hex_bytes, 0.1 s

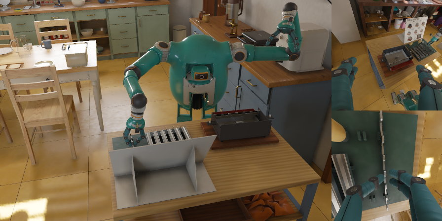R -188 882 1191, -20 98 -5, -95 -21 -21, 9, tips 0 -14 145, 12 13 146, -12 13 147. L 599 510 1509, -31 65 -70, -95 -12 30, 126, tips 0 75 145, 12 -74 147, -12 -74 147. Base. Camera 940, -1 51 86, 100 3 0

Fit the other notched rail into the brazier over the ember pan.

7FD7EF849800800800ED9800800800800800800800800800800800800800800800000800800800800800800800800800800800800
